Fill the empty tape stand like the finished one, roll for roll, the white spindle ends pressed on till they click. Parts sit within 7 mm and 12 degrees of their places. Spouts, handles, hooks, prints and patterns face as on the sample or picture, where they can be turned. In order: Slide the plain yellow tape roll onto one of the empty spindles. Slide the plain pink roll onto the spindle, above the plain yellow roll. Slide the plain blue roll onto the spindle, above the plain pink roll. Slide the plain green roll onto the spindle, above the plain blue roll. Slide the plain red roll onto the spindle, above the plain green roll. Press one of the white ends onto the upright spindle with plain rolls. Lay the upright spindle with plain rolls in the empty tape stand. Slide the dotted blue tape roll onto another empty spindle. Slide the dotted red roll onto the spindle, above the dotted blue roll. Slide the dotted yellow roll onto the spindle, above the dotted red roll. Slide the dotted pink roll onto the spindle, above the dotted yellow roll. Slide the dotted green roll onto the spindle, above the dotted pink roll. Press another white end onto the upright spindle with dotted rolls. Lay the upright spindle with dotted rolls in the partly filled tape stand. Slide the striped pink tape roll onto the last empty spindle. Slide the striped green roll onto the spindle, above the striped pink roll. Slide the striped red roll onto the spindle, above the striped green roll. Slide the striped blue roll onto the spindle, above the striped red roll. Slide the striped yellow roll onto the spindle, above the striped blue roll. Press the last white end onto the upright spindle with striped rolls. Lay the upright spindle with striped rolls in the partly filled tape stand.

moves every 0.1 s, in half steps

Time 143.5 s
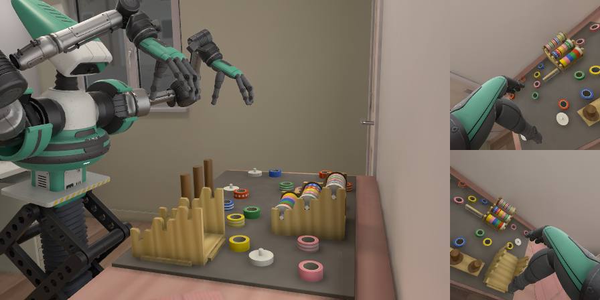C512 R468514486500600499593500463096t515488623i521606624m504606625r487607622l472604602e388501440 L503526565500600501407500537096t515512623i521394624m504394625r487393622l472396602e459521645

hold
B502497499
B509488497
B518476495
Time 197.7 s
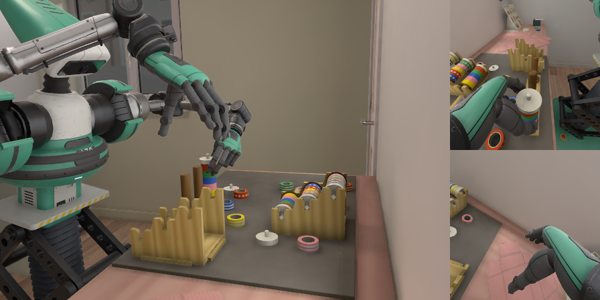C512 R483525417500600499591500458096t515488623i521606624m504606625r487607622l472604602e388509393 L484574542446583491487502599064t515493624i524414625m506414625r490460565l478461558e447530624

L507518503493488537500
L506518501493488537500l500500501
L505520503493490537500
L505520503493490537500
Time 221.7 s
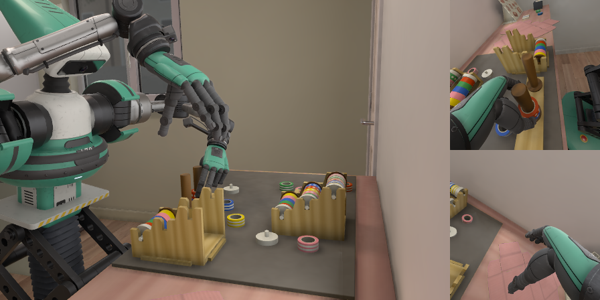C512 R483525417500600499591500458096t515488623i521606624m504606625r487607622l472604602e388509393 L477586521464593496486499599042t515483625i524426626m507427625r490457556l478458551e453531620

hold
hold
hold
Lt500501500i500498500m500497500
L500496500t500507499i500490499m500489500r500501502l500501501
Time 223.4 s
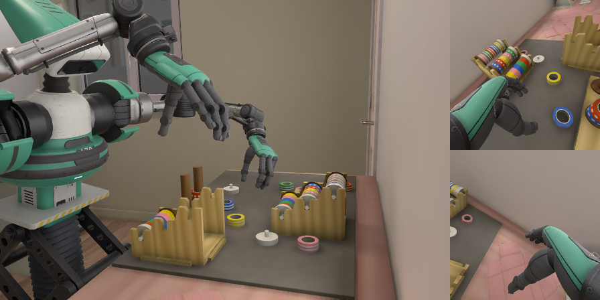C512 R483525417500600499591500458096t515488623i521606624m504606625r487607622l472604602e388509393 L515582527470594484448498585064t515493624i524414625m506414626r490460566l479461560e460531615

L603502516501468498500
L603500516501468498500
L605500517502466496500
L605500517502466496500
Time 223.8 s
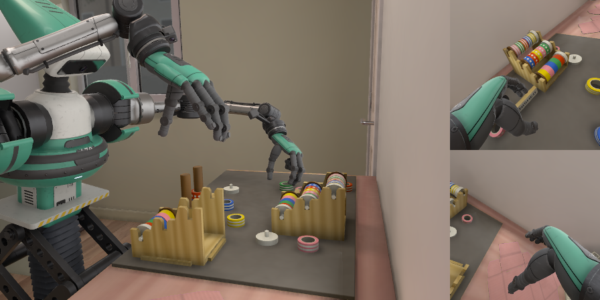C512 R484525417500600499591500458096t515488623i521606624m504606625r487607622l472604602e388509393 L540582530476594477427498569064t515493624i524414625m506414626r490460566l479461560e466531608

L603500516502466496500e534494457
L603502516502466496500
L600510515502466496500
L589522514502468496500
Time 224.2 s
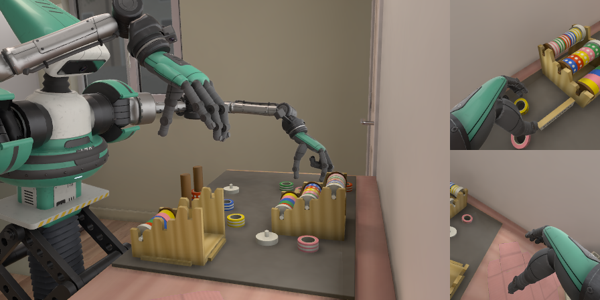C512 R483525417500600499591500458096t515488623i521606624m504606625r487607622l472604602e388509393 L561583533483595473413498549064t515493624i524414625m506414626r490460566l479461560e474531598

L560534509502474496500
L529538505502484496500
L508528502501492498500
hold
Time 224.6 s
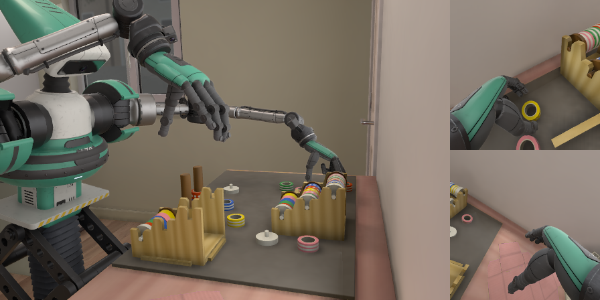C512 R484525417500600499591500458096t515488623i521606624m504606625r487607622l472604602e388509393 L569589535488595472408499538064t515493624i524414625m506414626r490460566l479461560e477534593

L500500500
hold
L500504500t500497500i500504500m500503499
L500520500t500495500i500506500m500505499
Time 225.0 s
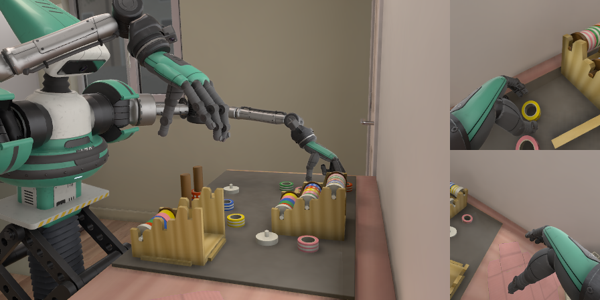C512 R483525417500600499591500458096t515488623i521606624m504606625r487607622l472604602e388509393 L570590535488595472407499537063t515492624i524415625m506414625r490460566l479461560e477534593

L500538500t500495500i500506500m500505500
L500540500502500501500t500495500i500505500m500505500
L501526498t500496500i500505500m500505500
L498512499t500496500i500505500m500505500
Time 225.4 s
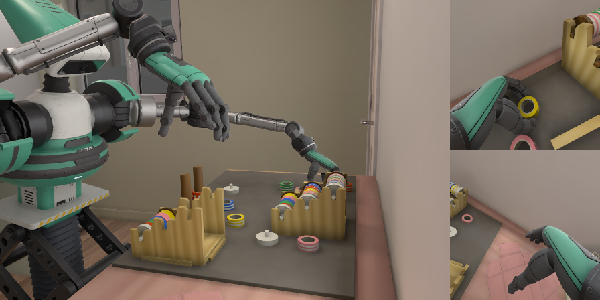C512 R484525417500600499591500458096t515488623i521606624m504606625r487607622l472604602e388509393 L570597535488595473407499537048t515486624i524423625m506422625r490460566l479461560e477537591

Lt500496500i500505500m500504500
Lt500496500i500504500m500504500
L499496502t500496500i500504500m500505500
L496476500500504500500t500501500i500499500
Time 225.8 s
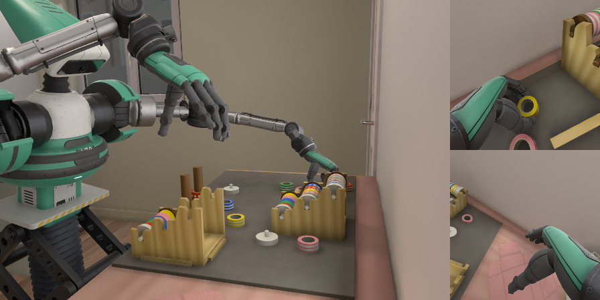C512 R483525417500600499591500458096t515488623i521606624m504606625r487607622l472604602e388509393 L569597535488596473407499538042t515483624i524427625m506427625r490460566l479461560e477537592

L484452497500510500500m500504500e494478517
L457438493500520500500t500496500i500502500m500501500e483472536
L428440488500526500500t501487498i499506499m500503499r500500498l500499498e473474551
L409446485500532500500t501481497i499509499m500506498r500500497l501500497
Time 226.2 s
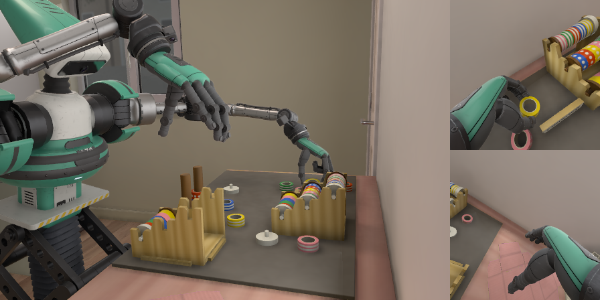C512 R484525417500600499591500458096t515488623i521606624m504606625r487607622l472604602e388509393 L559585533485596475414499550039t515481624i524427625m506428625r490460565l478461558e474532598

L399456485500534500500t501481496i499510498m500508497l501499497
L392462484499534502500i499512498m500509498r500500497l501499497
L391464483499534502500r500500497
L391464481499534502500r500500497l500500498
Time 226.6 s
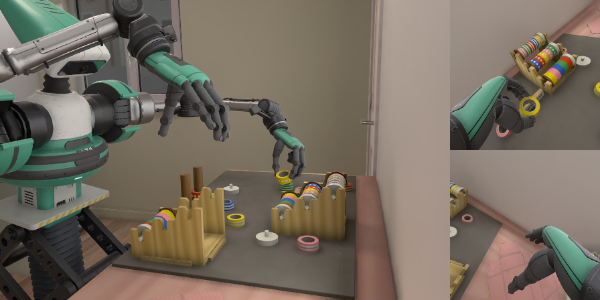C512 R484525417500600499591500458096t515488623i521606624m504606625r487607622l472604602e388509393 L537577530479596479428499569037t515480624i524428625m506430625r490460561l479460555e466530609

L389464482499536502500t502482496r500500497l500500498
L389464482499536502500
L391466483499534502500r500499497l500499498
L391464481499534502500
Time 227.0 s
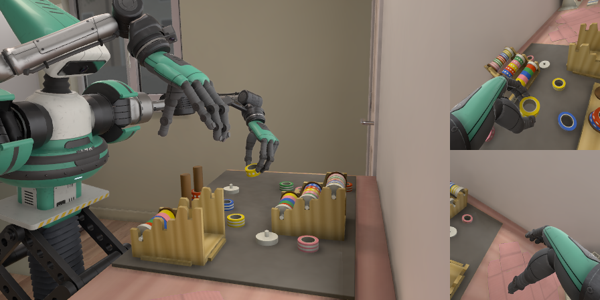C512 R483525417500600499591500458096t515488623i521606624m504606625r487607622l472604602e388509393 L515570527475596485446500584037t515481624i524428625m506430625r491459558l479459553e459529616

L390464480501534503500
L390464480502536501500r499499499l500499499
L389466482499536502500
L391466483499534502500
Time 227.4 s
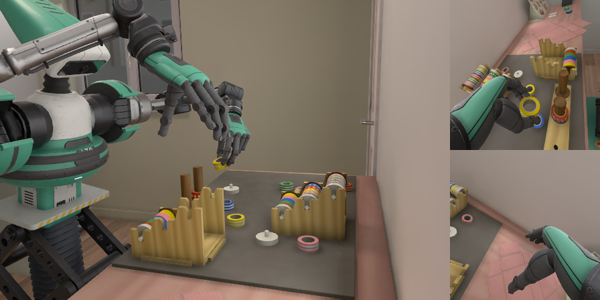C512 R483525417500600499591500458096t515488623i521606624m504606625r487607622l472604602e388509393 L492563523472596491469499595037t515480624i524428625m506430625r490458557l478458551e454528620

L397468484499532502500r500499499
L420484486501528503500
L447502490501520503500
L474508494499510502500
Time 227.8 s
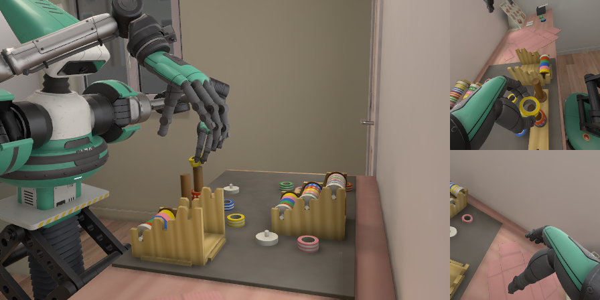C512 R483525417500600499591500458096t515488623i521606624m504606625r487607622l472604602e388509393 L478561521470595497484499599037t515480624i524428625m506430625r490458556l478458551e453528621

L492504498500504500500
hold
hold
L502500501496500509500t501486497i499508498m500506498
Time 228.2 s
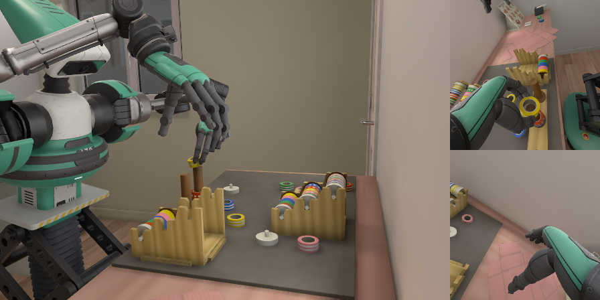C512 R483525417500600499591500458096t515488623i521606624m504606625r487607622l472604602e388509393 L477561521470595497486499599037t515481624i524428625m506430625r490457556l478458551e453528621

L505500503491500518500t500495499i500503499m500502499
L510502503487500527500t500501500i500499500m500499500
L512502503487500532500
L510506503489500528500
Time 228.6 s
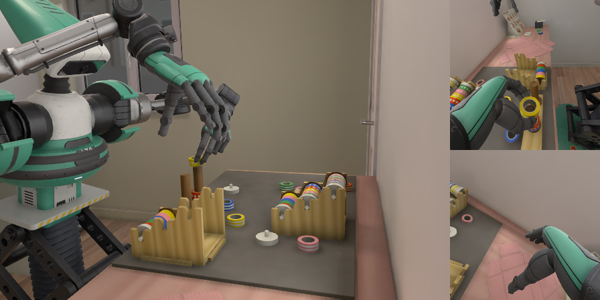C512 R483525417500600499591500458096t515488623i521606624m504606625r487607622l472604602e388509393 L478561521454588490486504599041t515483624i524426625m506428625r490457556l478458551e453529620

L506510501490500520500
L502524501495500511500
L500540500
L500564500
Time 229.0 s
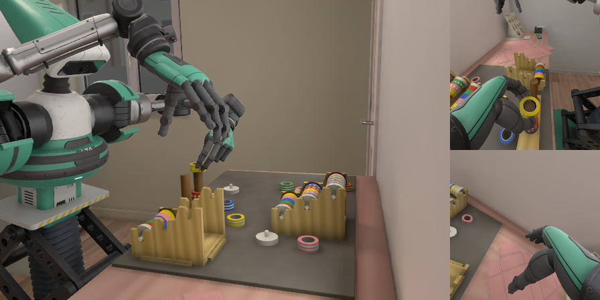C512 R483525417500600499591500458096t515488623i521606624m504606625r487607622l472604602e388509393 L478567521446583487485506599041t515483624i524426626m506428625r490457556l478458551e454530620

L500578500t500498500e503504499
L500570500e503502499
L500548500
L499526502t501497500
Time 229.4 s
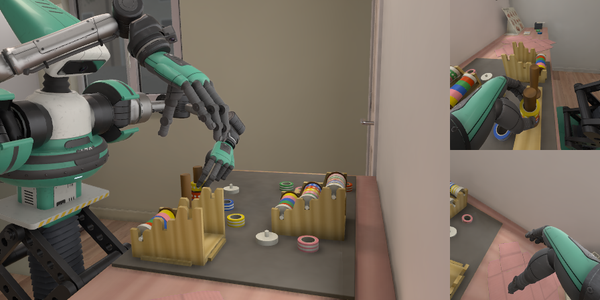C512 R483525417500600499591500458096t515488623i521606624m504606625r487607622l472604602e388509393 L478580521446583487485506599041t515483624i524426626m506428625r490457556l478458551e455531619

hold
hold
Lt500497499
Lt500500499i500499500m500498500
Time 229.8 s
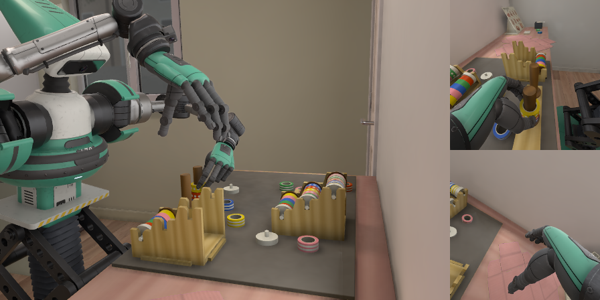C512 R483525417500600499591500458096t515488623i521606624m504606625r487607622l472604602e388509393 L478581521446583487485506599041t516482624i524425626m506428625r490457556l478458551e455531619

L500498500t499507500i499492500m500489500r500502502l500501501
L500496500t499513500i499486499m500483499r500502506l501502505
L500492500t500511501i500489500m500488500l500501503
L502488501500498500500t500505500i500495500m500495500l500501505
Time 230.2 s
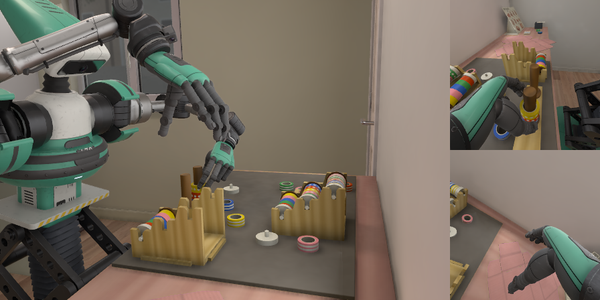C512 R483525417500600499591500458096t515488623i521606624m504606625r487607622l472604602e388509393 L478580521446583487485506599066t515494625i523412625m506413625r490460561l478460555e455531619

L520482505501494498500i501500500r500500502l500501504
L540480513504488497500t500499500i500501500m500501500r500500502
L567488523506478496500t500499500i500501500r500500502
L587498531507472495500r500500502l501500501
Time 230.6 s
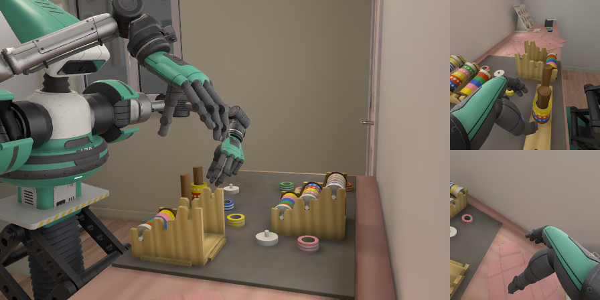C512 R483525417500600499591500458096t515488623i521606624m504606625r487607622l472604602e388509393 L489577525450585483474504596065t515493624i524413625m506413625r490460564l478461559e454531620

L598504536508470493500r500500502
L600506537508470493500r500500502
L600506537508470493500
L600506537508470493500
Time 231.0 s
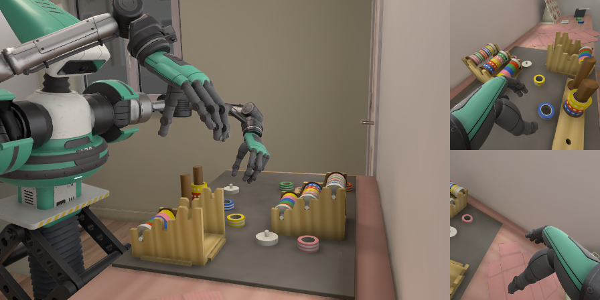C512 R483525417500600499591500458096t515488623i521606624m504606625r487607622l472604602e388509393 L510578532458588478454501589064t515493624i524414625m506413625r490460566l479461559e456531618

L598506536508470493500
L597506538508468493500
L598506536509468491500e522494482
L600506537509470491500
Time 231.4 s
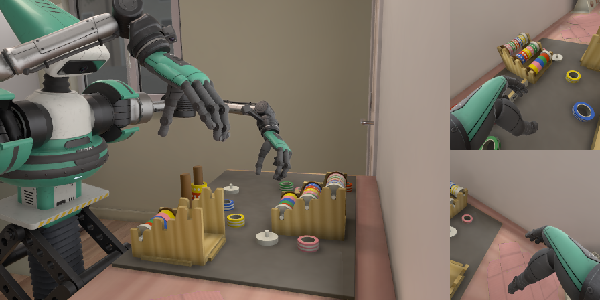C512 R483525417500600499591500458096t515488623i521606624m504606625r487607622l472604602e388509393 L531580539468591475436498577064t515493624i524414625m506413625r490460566l479461559e460531615

L601506535509470491500
L599510534509468491500
L595516533509468491500
L585526530509470491500
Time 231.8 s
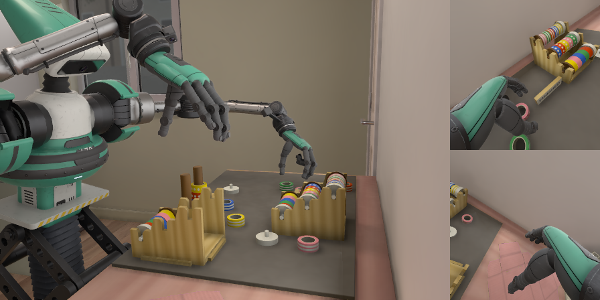C512 R484525417500600499591500458096t515488623i521606624m504606625r487607622l472604602e388509393 L549582546477594474422498563064t515493624i524414625m506413625r490460566l479461559e466531609

L557538521505478494500
L526542510504486495500
L507528503504492497500
hold
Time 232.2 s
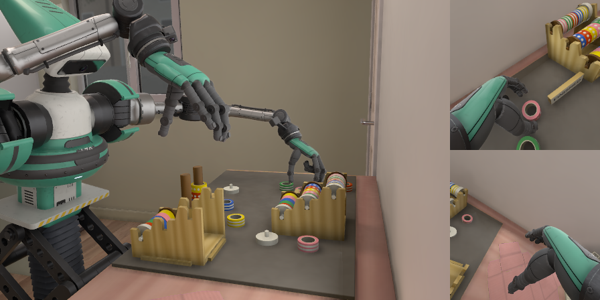C512 R484525417500600499591500458096t515488623i521606624m504606625r487607622l472604602e388509393 L557590549483595475415498553064t515493624i524414625m506413625r490460566l479461559e468533606

hold
hold
L500522500t500497500i500503500m500503500
L500540500t500495500i500505500m500505500
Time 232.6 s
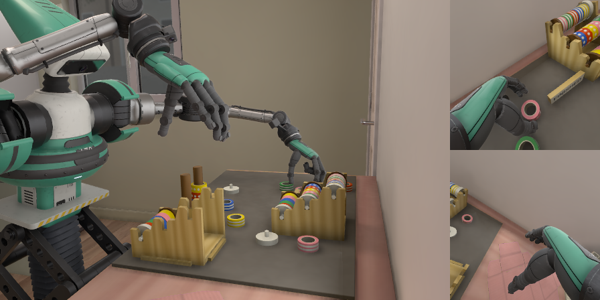C512 R483525417500600499591500458096t515488623i521606624m504606625r487607622l472604602e388509393 L557592549483595475415498553061t515491624i524415625m506415625r490460566l479461559e468533606

L498542499t500495500i500505500m500505500
L501526498t500495500i500505500m500505500e502500496
L500512500t500496500i500505500m500505500
Lt500496500i500505500m500505500
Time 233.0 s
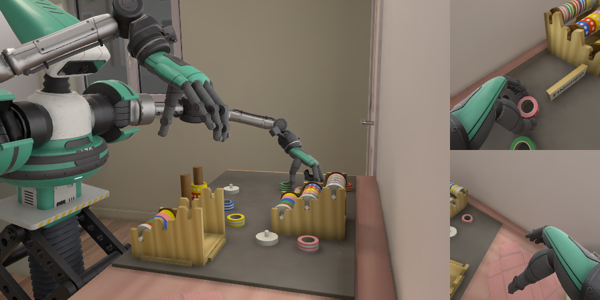C512 R483525417500600499591500458096t515488623i521606624m504606625r487607622l472604602e388509393 L557597548483595475415499553051t515486624i524421625m506420625r490460566l479461559e469534605

Lt500496500i500505500m500505500
L497498501t500496500i500505500m500505500
L496480500500502500500t500496500i500505500m500505500
L488458497500504500500t499500500i500502500m500505500
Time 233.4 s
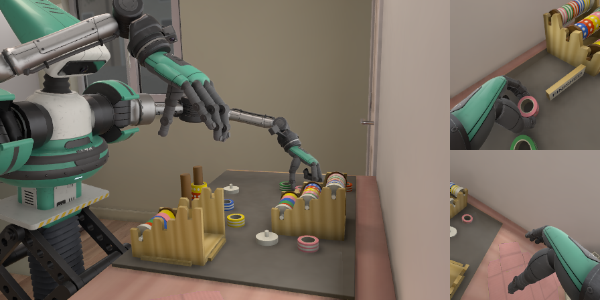C512 R484525417500600499591500458096t515488623i521606624m504606625r487607622l472604602e388509393 L557596549483595475415499553042t515483625i524426626m506426625r490460566l479461559e469534606

L467440486500508500500t500501500i500499500m500505500
L442438479500514500500t500499500i500501500m500501500
L422446473500516500500t501490499i500505499m500502499r500500499l500500499
L413454469500516500500t501482497i499508498m500505498r500500497l500500497
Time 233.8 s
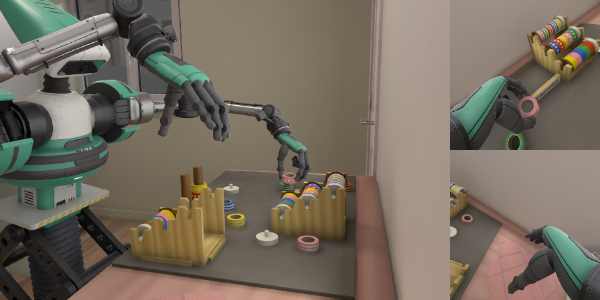C512 R483525417500600499591500458096t515488623i521606624m504606625r487607622l472604602e388509393 L544583544481596477421499561040t515482625i524427625m506428625r490460565l479461559e463531612

L407460467499518502500t501479496i499510498m500508497
L405464467499518502500r500500497l501500497
L403464467499518502500t502481496i499511498m500509498r500500497l501499498
L404464465499518502500l501499498
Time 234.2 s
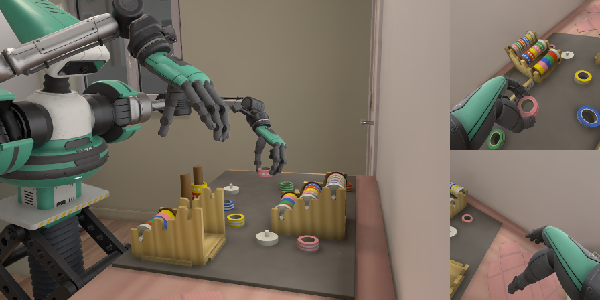C512 R484525417500600499591500458096t515488623i521606624m504606625r487607622l472604602e388509393 L524576537479596480429499570038t515481624i524428625m506428625r490460561l479460555e455529619

L404464465499518502500r500500497l500500498
L404464465499518502500
L403464467499518502500r500499497l500500498
L403464467499518502500
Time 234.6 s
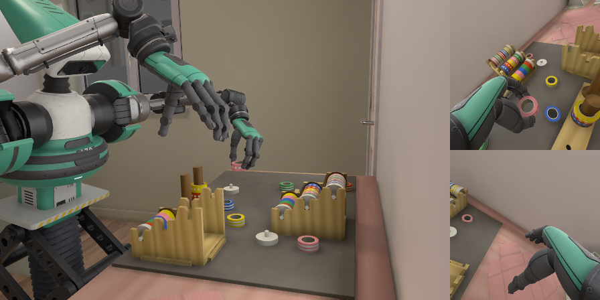C512 R483525417500600499591500458096t515488623i521606624m504606625r487607622l472604602e388509393 L504568531476596482438499578037t515481624i524428625m507428625r490459558l479460553e449529623

L406464466500518500500
L406464466500518500500r499499498l500499499
L406464466499518502500
L409470467499516502500
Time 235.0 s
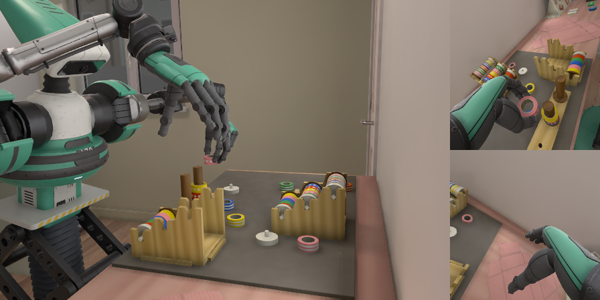C512 R483525417500600499591500458096t515488623i521606624m504606625r487607622l472604602e388509393 L485561524475596485448499585037t515481624i524428625m507428625r490458556l478459552e445528625

L432486476499512502500r500498499l500499499
L456504485499510502500
L481508493
L495504497
